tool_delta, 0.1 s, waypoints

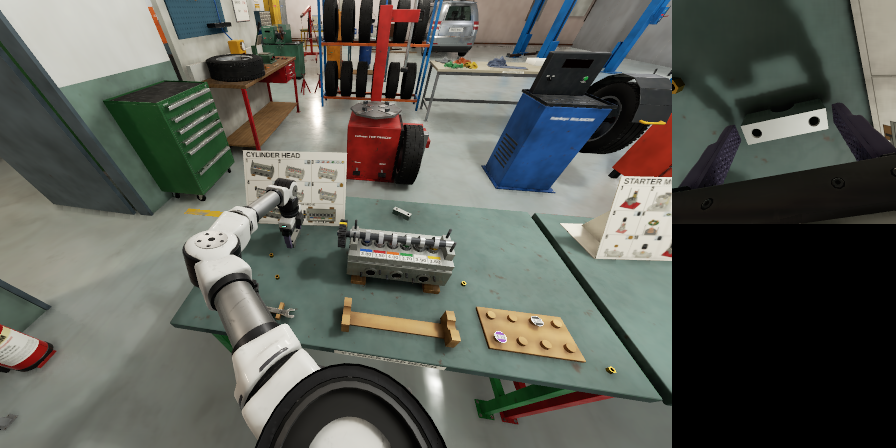R -166 648 607, 0 100 1, 21 -1 98, 94. Base. Camera 1477, 0 69 72, 100 0 0

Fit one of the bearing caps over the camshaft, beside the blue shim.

R500500505500500500500 B500500500
